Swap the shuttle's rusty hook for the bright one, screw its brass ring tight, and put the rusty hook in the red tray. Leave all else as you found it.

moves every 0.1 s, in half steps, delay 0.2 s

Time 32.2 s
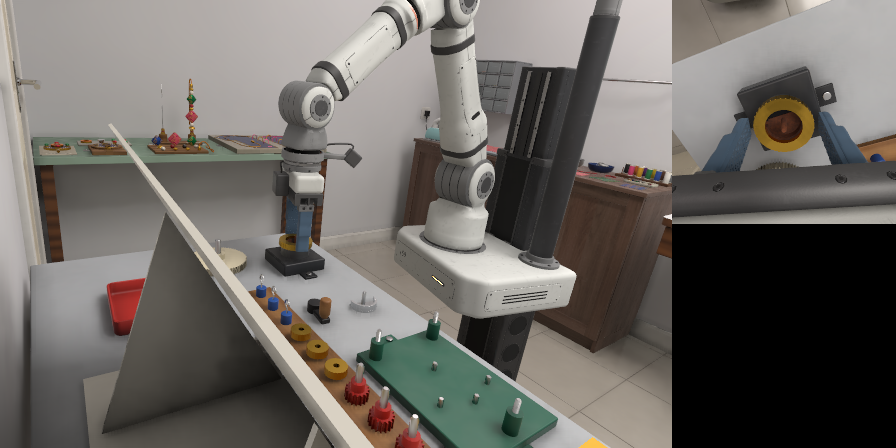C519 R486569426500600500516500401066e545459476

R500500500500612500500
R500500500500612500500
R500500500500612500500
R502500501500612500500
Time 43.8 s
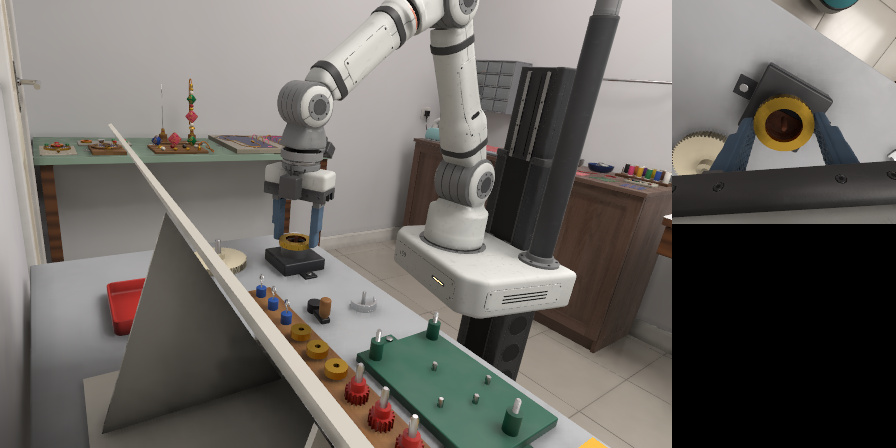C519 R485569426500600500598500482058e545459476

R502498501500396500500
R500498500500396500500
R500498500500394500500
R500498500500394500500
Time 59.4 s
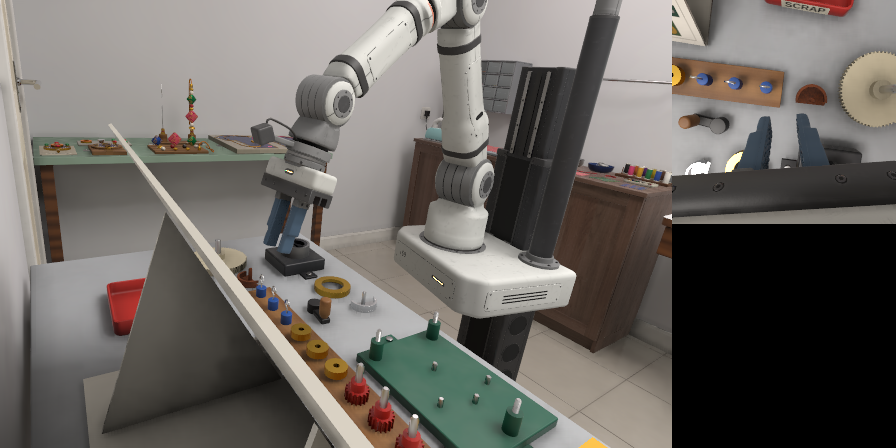C519 R487563401481596481425499566024e550459472

R615506476526476477500
R599514479523478480500
R566526485514486488500
R534530492
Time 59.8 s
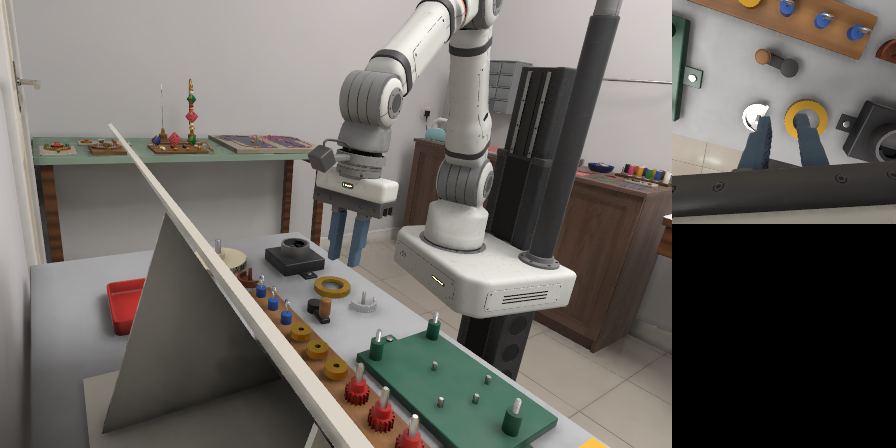C519 R511564396498600498414499552024e555460466

R511522499
hold
R500500500
hold
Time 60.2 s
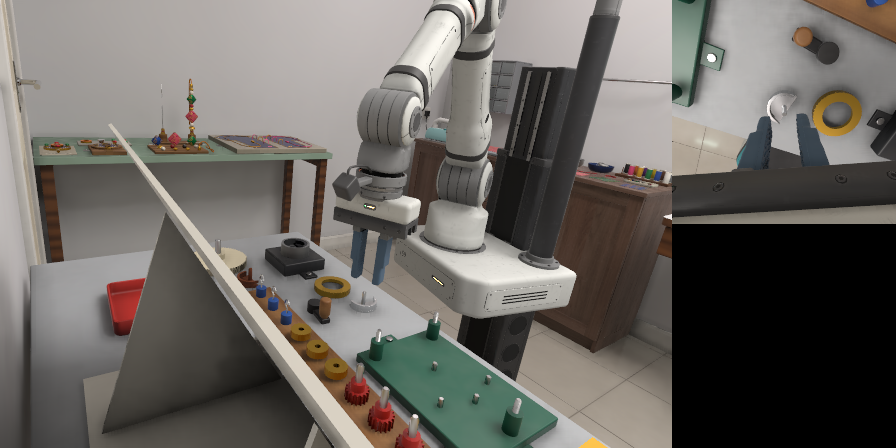C519 R515568395500600500413500550024e555461463

R500502500500500500494
R500516500
R500530500
R500534500
R500528500
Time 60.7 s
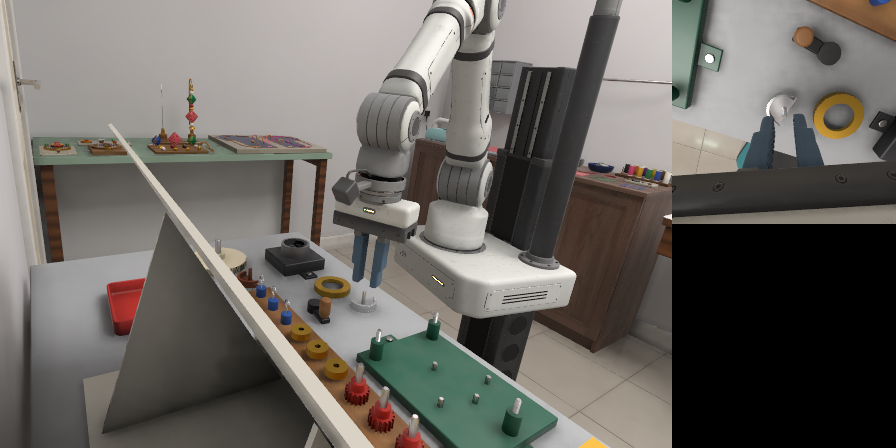C519 R515572395500600500413500550018e554462462

R500516500
R500506500
hold
hold
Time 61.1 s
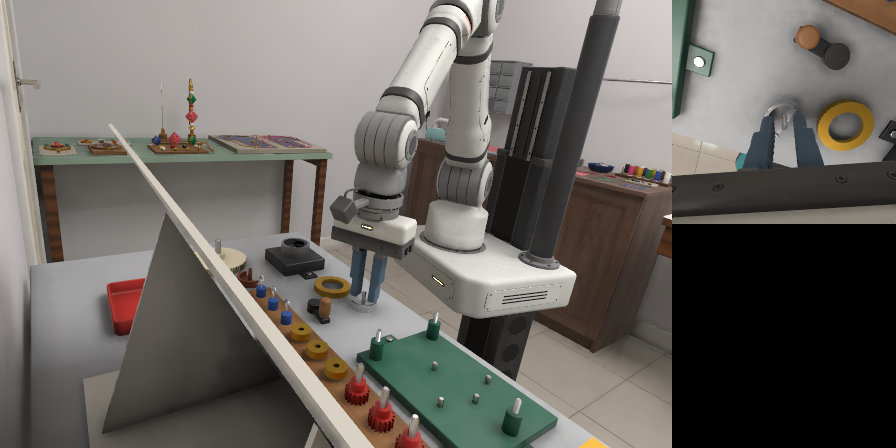C519 R515576395500600500413500550018e553463460

R500500500500500500482
hold
hold
hold
hold
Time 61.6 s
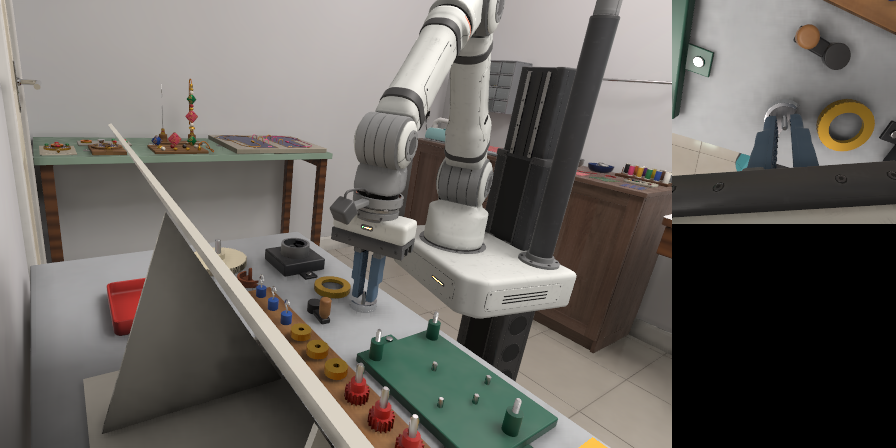C519 R515576395500600500413500550006e553463460

hold
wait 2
R500480500
R499458502
R494432506
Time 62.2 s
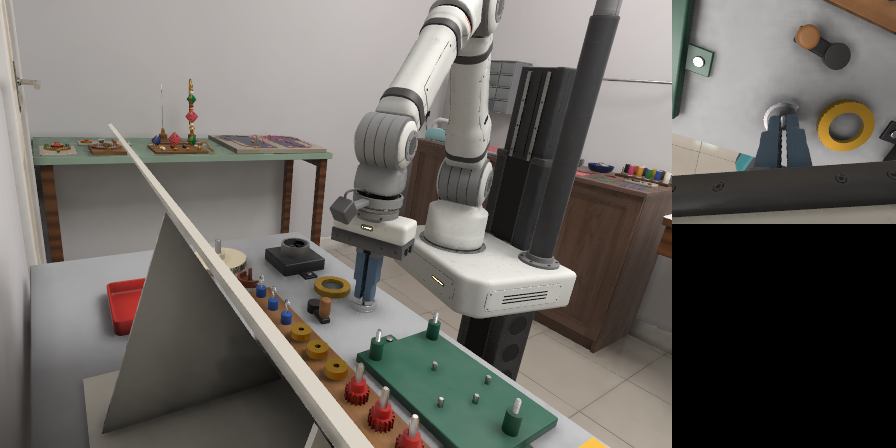C519 R515574395500600500413500550005e553463461

R486420512500506500500
R472440529501534498500
R459470543500564500500
R447492554500576500500
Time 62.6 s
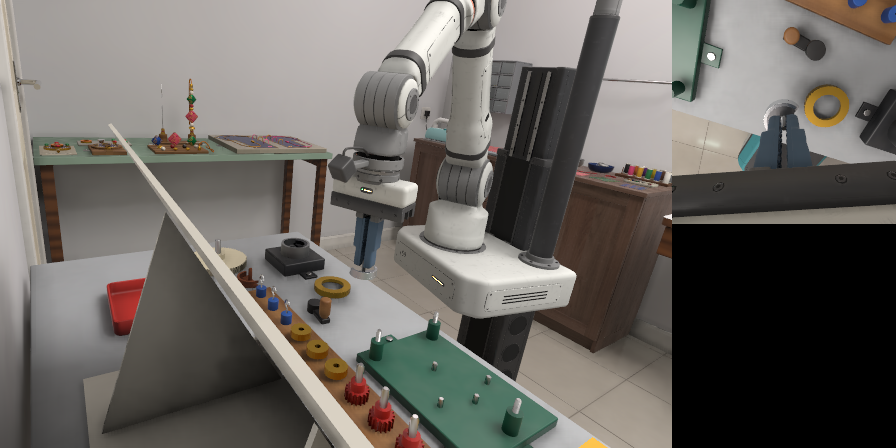C519 R512560398500600500419500558005e556459468

R443496559502578501500
R442500563507578498500
R444502564510576495500
R446502562515574492500
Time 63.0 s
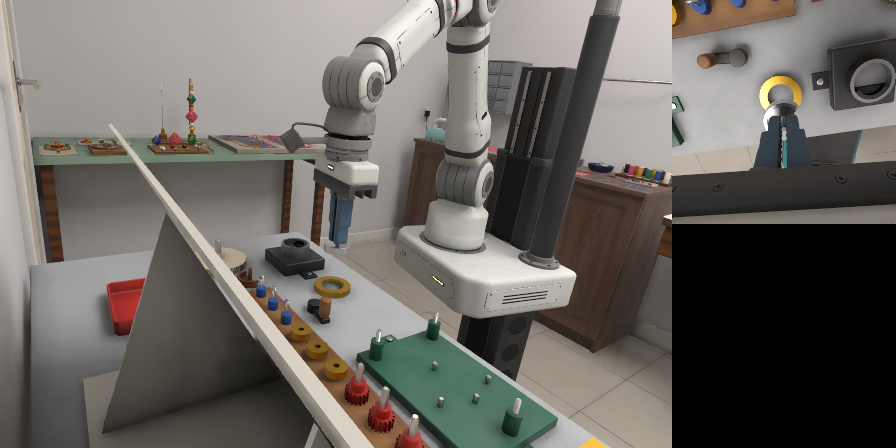C519 R500559410501600501464499593005e552458473

R449502559516572488500
R459502548516566488500
R469504538514556490500
R479512527510534495500
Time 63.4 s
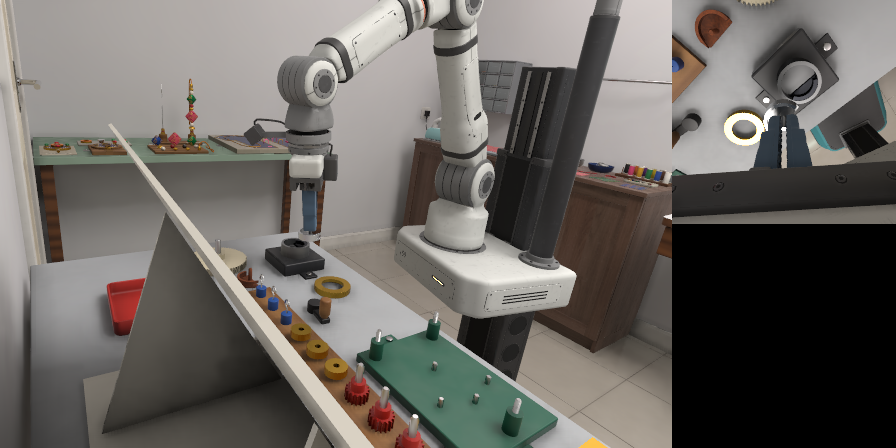C519 R490560423512599509516489598005e544460473

R486522518
R493516508
hold
hold
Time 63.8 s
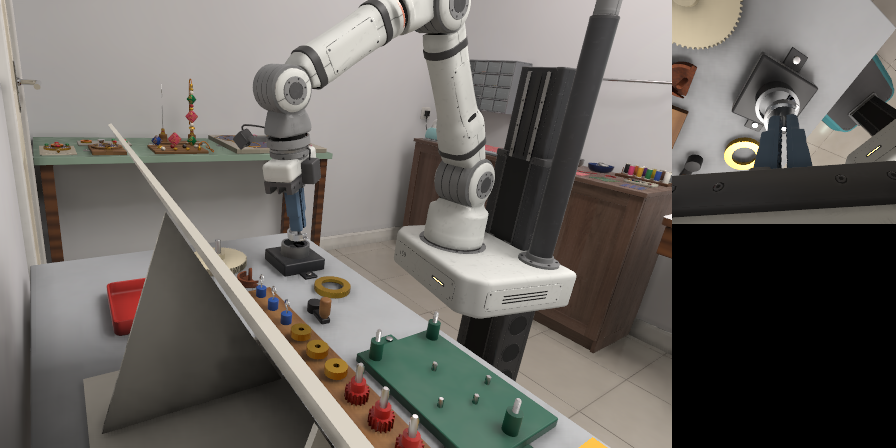C519 R486563427516598511530484594005e540462473

R501500498
R499504497
R497508497500498500500
R496508499
R498506499
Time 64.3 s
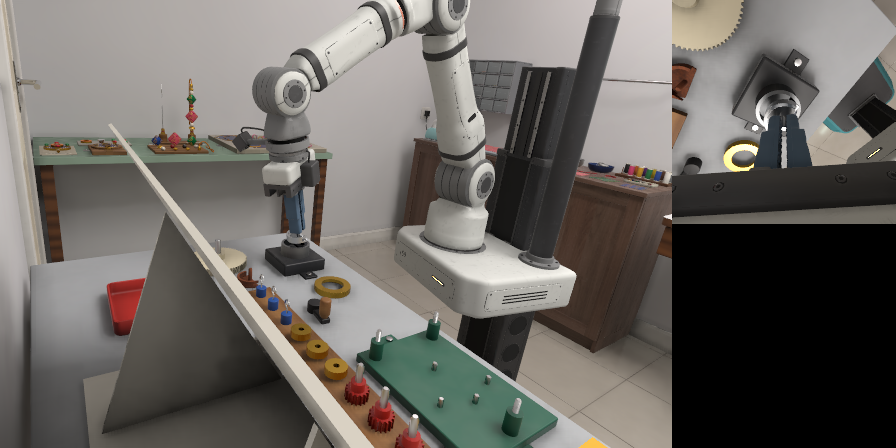C519 R486564427516598511529484594005e540463472

R498504499
R497504497
R497504497497500501500
R499506497496500505500
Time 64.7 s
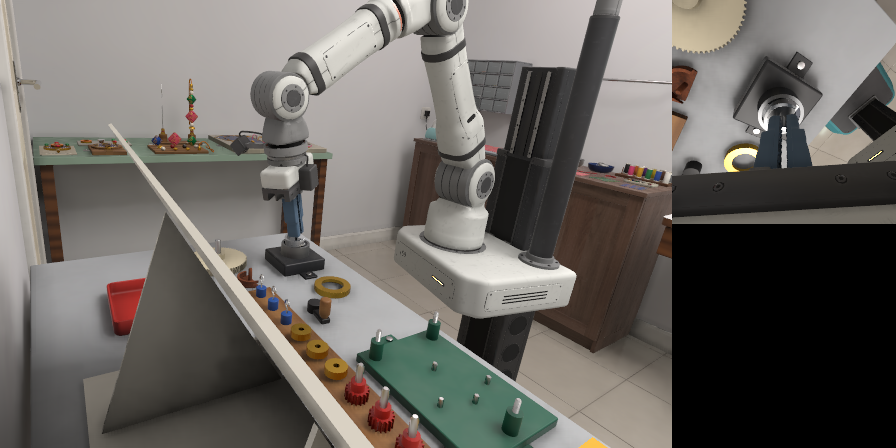C519 R485565426516598511529484594005e539463471

R500504500492500512500
R502504501485500520500
R502504501484500522500
R500506500491500516500
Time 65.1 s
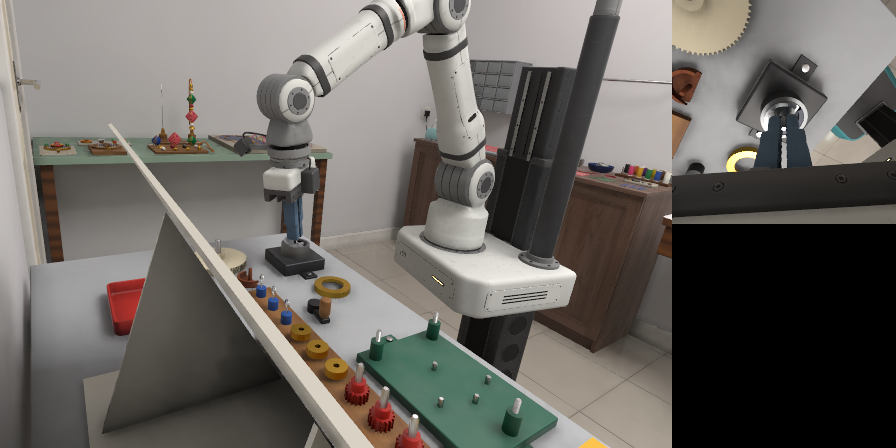C519 R485566426507600505530493595005e542461474

R500510500496500507500
R500510500
R500508500
hold
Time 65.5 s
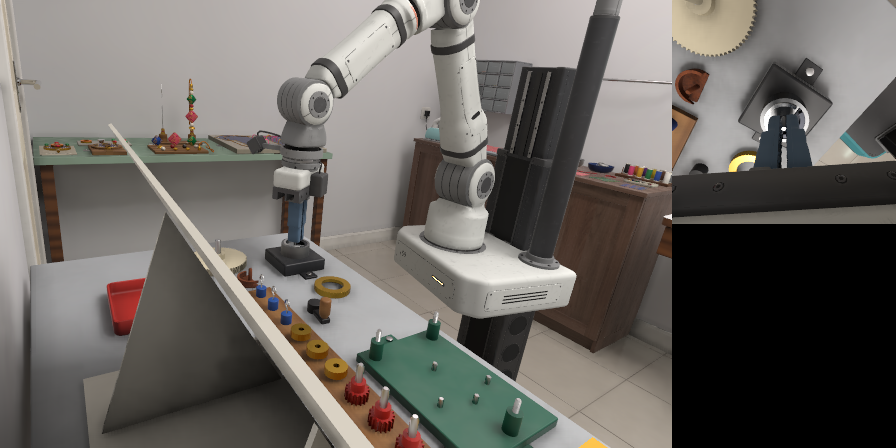C519 R485568426500600500530500595005e545459476

R500504500
hold
hold
R500500500
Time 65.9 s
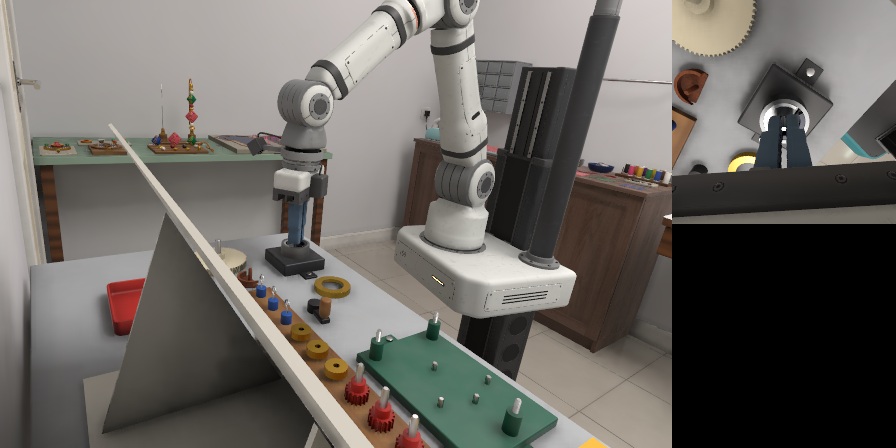C519 R485568426500600500530500595005e545459476

hold
hold
hold
R500500500500500500510
R500500500500500500509
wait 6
R500496500500500500540
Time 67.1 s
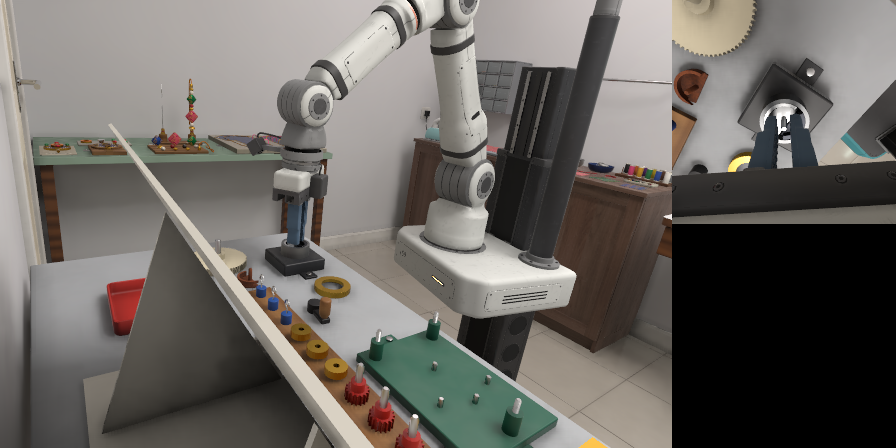C519 R485568426500600500530500595014e545459476

R500482500500500500540
R507470492500496500540
R526474471500486500540
R547484446500478500540
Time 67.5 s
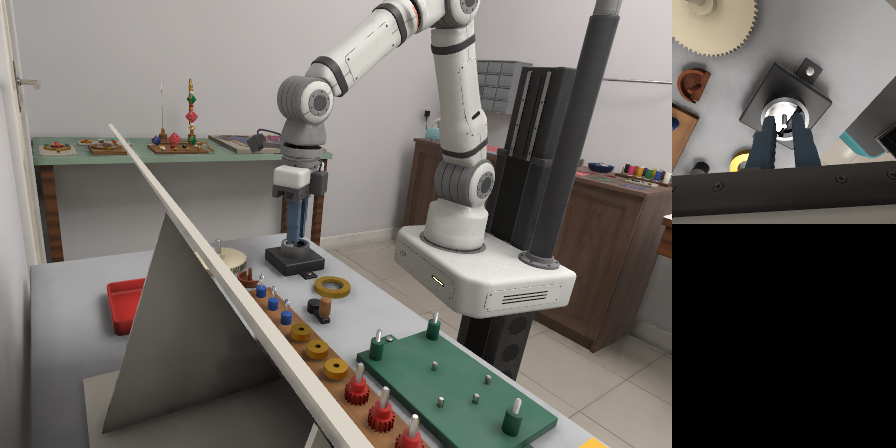C519 R486565426500600500529500596024e546458477

R563494428500472500540
R566502425500468500534
R556520436498472499500
R539534456498480499500
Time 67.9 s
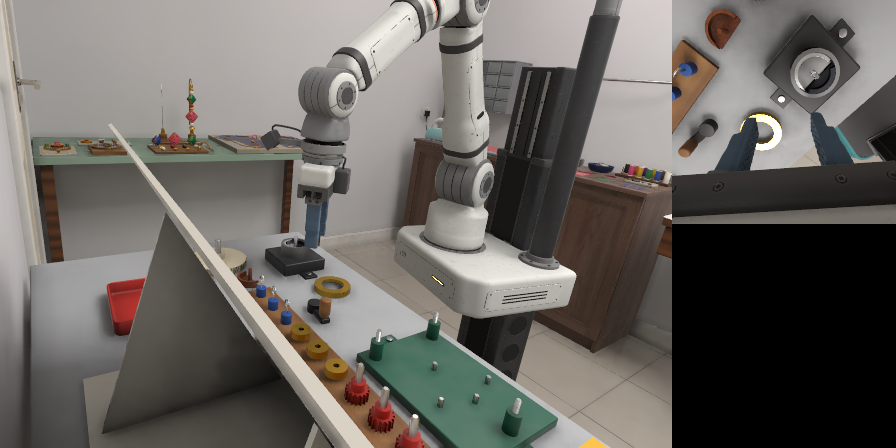C519 R498563412500600501510499600060e551458472

R521538480
R508532494
hold
R500504500
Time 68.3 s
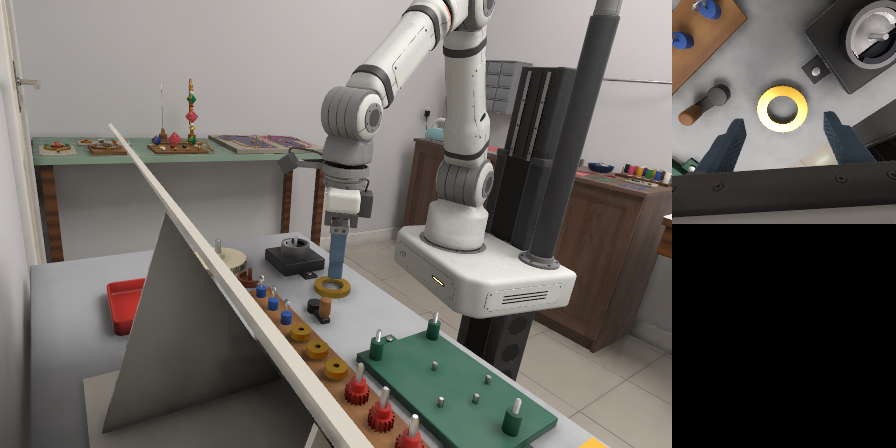C519 R503571406500600500501500600076e550460467

hold
hold
R498516499500500500494
R497532497
R497538497
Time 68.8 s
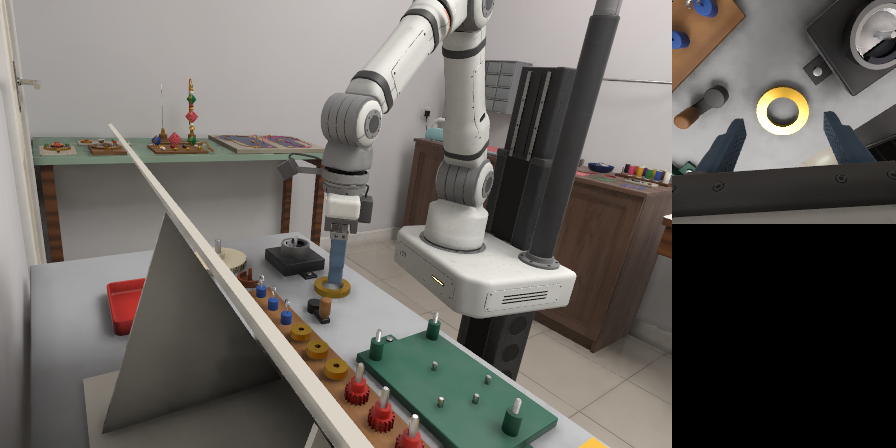C519 R503571406500600500501500600076e550461467

R500530500
R500518500
R500506500
hold
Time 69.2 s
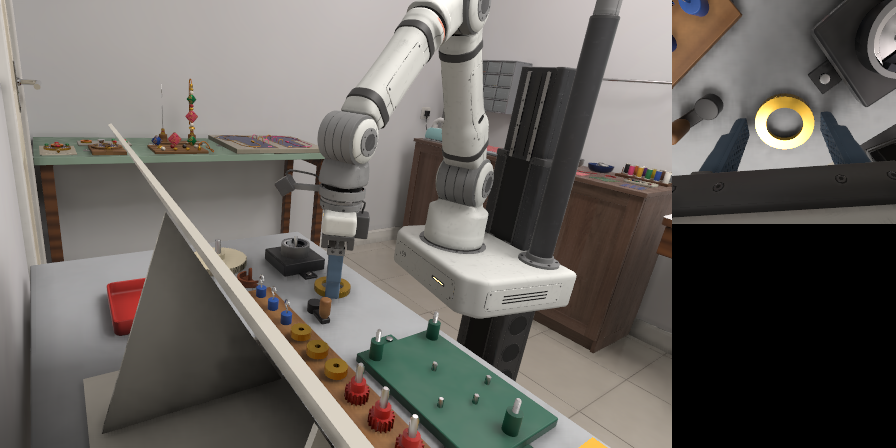C519 R503578406500600500501500600070e548463464

hold
R500500500500500500460
R500500500500500500460
R500498500500500500460
R500498500500500500460
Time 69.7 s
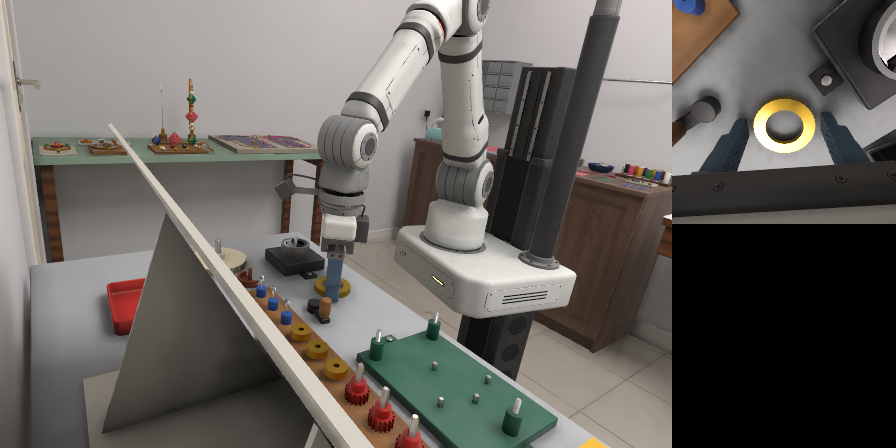C519 R503579406500600500501500600070e547463464

R500500500500500500460
R500500500500500500490
R500488500500500500490
R500468500500500500490
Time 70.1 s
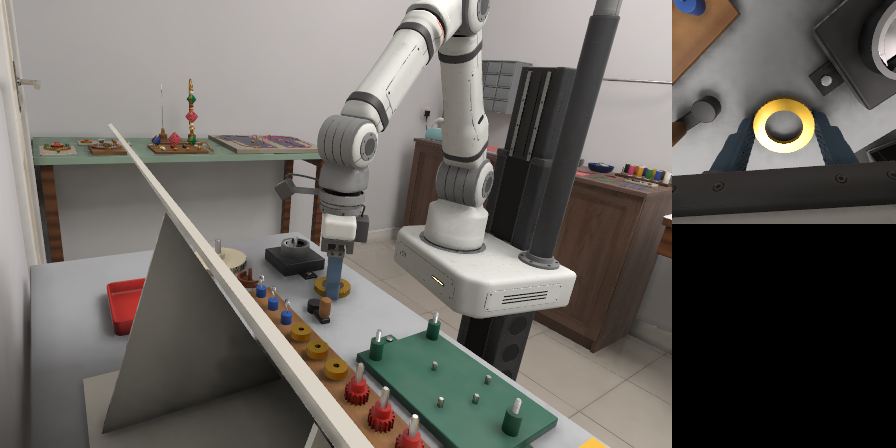C519 R503579405500600500501500600057e547463464

R496444505500496500500
R489422513500492500500
R469430536500474500500
R447462567501448498500
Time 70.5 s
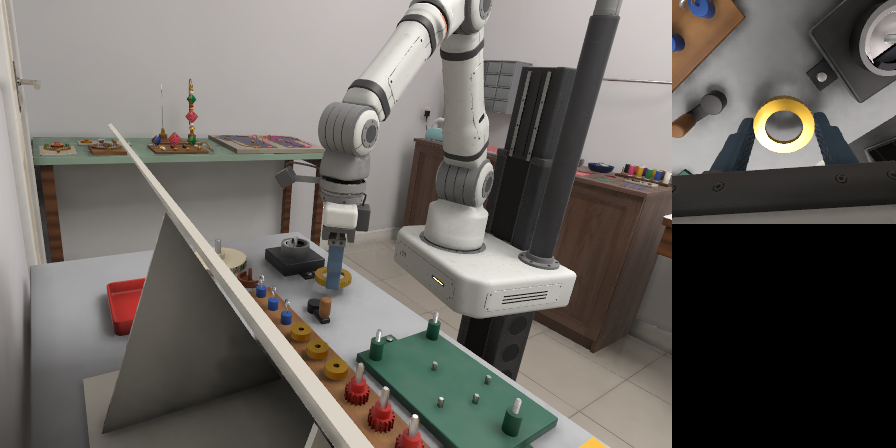C519 R503573406500600500500500600057e549461466

R432490581501432498500
R434500580500432500500
R451508562501448503500
R472520535502474501500
